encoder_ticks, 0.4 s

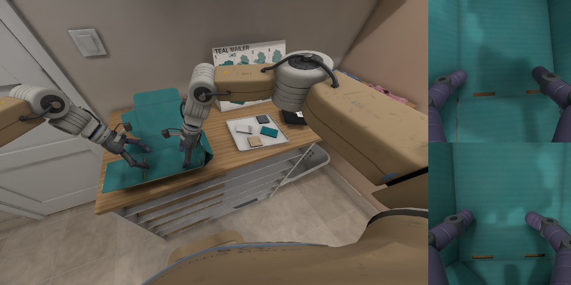R joints 96 2 -101 72 -62 11 163, 444 4 27, 3 32 -95, 100 -2 3, 60, tips 0 -39 146, 0 38 147. L joints 88 23 -91 57 -72 31 132, 473 137 33, -13 -57 -81, -99 -2 17, 75, tips 0 45 146, 0 -46 146. Torso joints 467. Base. Camera 100 -20 483, 63 -19 -76, -28 -96 0
3137,2076,900,2868,1341,2176,3907,60,0,-39,146,0,38,147,3048,2310,1013,2697,1233,2400,3551,75,0,45,146,0,-46,146,467,0,0,2048

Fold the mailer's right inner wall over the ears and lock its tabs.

3065,2101,943,2851,1422,2159,3882,60,0,-39,147,0,38,147,3052,2311,1014,2699,1229,2402,3552,75,0,45,146,0,-46,146,464,0,0,2048
